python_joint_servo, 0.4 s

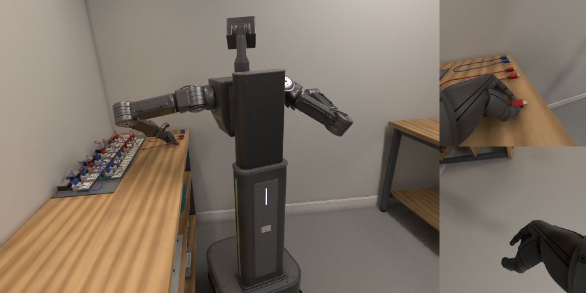R joints -49 37 61 133 68 -48 -58, 345 -496 138, 51 -52 -68, 78 61 12, 17, tips 13 19 104, 13 60 105, 5 36 62, -8 34 55, -18 33 50. L joints 63 78 -94 105 126 -19 -11, 458 264 13, -11 -59 -80, -98 21 -2, 1, tips 11 -31 104, 13 -53 105, 6 -37 55, -8 -33 50, -18 -33 45. Torso joints 689. Base. Camera -1012 463 526, 89 -29 -36, -33 -94 -6
right.servo_j([-0.849, 0.653, 1.058, 2.320, 1.184, -0.840, -1.015])
right.gripper.move(0.017)
right.move_thumb(0.013, 0.019, 0.104)
right.move_index(0.013, 0.060, 0.105)
right.move_middle(0.005, 0.036, 0.062)
right.move_ring(-0.008, 0.034, 0.055)
right.move_little(-0.018, 0.033, 0.050)
left.servo_j([1.101, 1.365, -1.640, 1.839, 2.199, -0.340, -0.184])
left.gripper.move(0.001)
left.move_thumb(0.011, -0.031, 0.104)
left.move_index(0.013, -0.053, 0.105)
left.move_middle(0.006, -0.037, 0.055)
left.move_ring(-0.008, -0.033, 0.050)
left.move_little(-0.018, -0.033, 0.045)
torso.move(0.689)
base.move(0.000, 0.000, 0.000)

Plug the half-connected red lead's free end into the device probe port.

right.gripper.move(0.016)
right.move_little(-0.017, 0.033, 0.049)
left.servo_j([1.201, 1.425, -1.629, 1.916, 2.074, -0.416, -0.001])
left.gripper.move(0.000)
left.move_thumb(0.012, -0.040, 0.101)
left.move_index(0.014, -0.044, 0.103)
left.move_middle(0.006, -0.038, 0.053)
left.move_ring(-0.008, -0.034, 0.048)
left.move_little(-0.018, -0.034, 0.043)
